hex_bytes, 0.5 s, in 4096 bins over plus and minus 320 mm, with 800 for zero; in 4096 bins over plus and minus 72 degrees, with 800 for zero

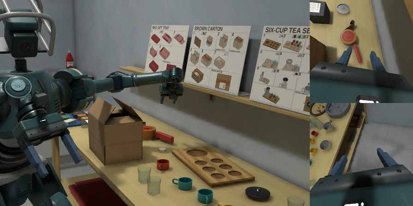R -214 314 774, 55 74 -38, -57 0 -82, 90. L 71 381 1805, -15 73 66, 98 1 20, 55. Base. Camera 616, 0 21 98, 100 -1 0

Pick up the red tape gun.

8008008008008008002DD6E57C690F8EE7A86DC808800800800
